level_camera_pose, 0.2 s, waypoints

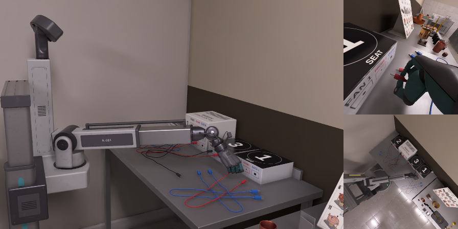R 340 652 1502, 31 92 23, 48 5 -87, 0, tips 18 36 103, 19 59 104, 7 32 71, -8 28 64, -17 31 56. Base. Camera 683, 1 24 97, 100 -3 0
R585663625531592523548505413000t500500500i500500500m500500500r500500500l500500500 B500500500

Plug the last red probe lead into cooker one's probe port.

R587663627531592522548505412000t501504497i501494497m500500501l501500501
